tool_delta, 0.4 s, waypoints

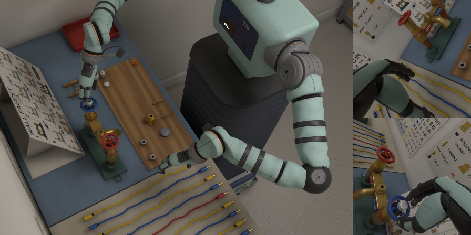R -159 1219 802, 1 100 0, -36 1 -93, 31, tips 13 18 104, 20 62 105, 5 62 105. L 120 1305 595, 0 100 1, 98 0 18, 71, tips 13 2 105, 20 -81 105, 5 -81 105. Base. Camera 1458, 8 86 51, 100 -9 0

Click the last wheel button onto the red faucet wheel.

R472380591499499532501t500500500i500500500m500500500 L501500499500500500501i500500500m500501500 B500500500
